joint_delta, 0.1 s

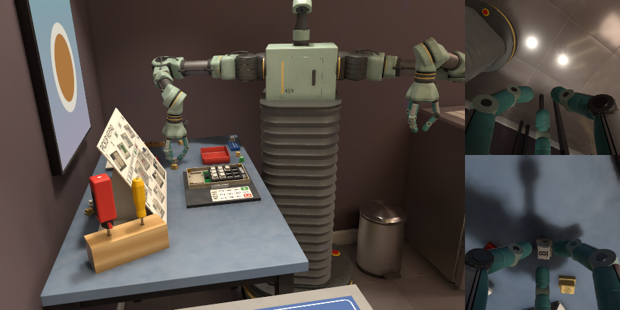R joints 87 100 -106 130 -136 96 138, 242 -497 888, -4 -12 -99, 70 70 -11, 31, tips 0 -23 146, 20 12 146, -20 12 147. L joints 81 78 -63 127 -130 134 80, 342 382 1049, 0 0 -100, 17 99 0, 25, tips 0 20 147, 18 -10 147, -18 -10 147. Torso joints 383. Base. Camera 1679 -31 1446, -92 -15 -35, -14 99 -4

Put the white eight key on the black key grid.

R496498491498498485509499t500500500i500500500m500500500 L500500500500500500500499t500500500i500500500m501500500 B500500500
